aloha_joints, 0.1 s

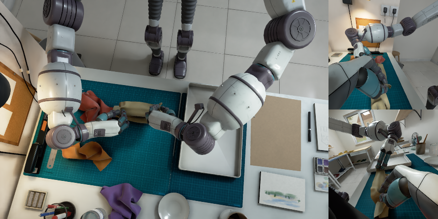R joints 64 20 -42 46 96 -102 -50, 677 -134 80, -70 15 -70, 19 98 2, 0, tips 22 51 151, 30 69 154, 6 68 153. L joints 74 29 -76 67 120 -75 -47, 645 30 109, -57 -14 -81, -14 99 -7, 1, tips 22 -48 152, 30 -68 154, 6 -71 155. Torso joints 529. Base. Camera 924 78 1038, -29 -3 -96, -14 99 1
[1.299, 0.503, -1.327, 1.171, 2.100, -1.314, -0.819, 0.01, 0.022, -0.048, 0.152, 0.030, -0.068, 0.154, 0.006, -0.071, 0.155, 1.116, 0.348, -0.728, 0.799, 1.672, -1.773, -0.865, 0.00, 0.022, 0.051, 0.151, 0.030, 0.069, 0.154, 0.006, 0.068, 0.153, 0.529, 0.000, 0.000, 0.000]

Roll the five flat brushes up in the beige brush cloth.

[1.308, 0.459, -1.324, 1.072, 2.121, -1.375, -0.830, 0.00, 0.023, -0.057, 0.149, 0.030, -0.063, 0.152, 0.006, -0.066, 0.153, 1.122, 0.344, -0.729, 0.787, 1.670, -1.775, -0.872, 0.00, 0.023, 0.056, 0.149, 0.030, 0.064, 0.152, 0.006, 0.067, 0.152, 0.529, 0.000, 0.000, 0.000]
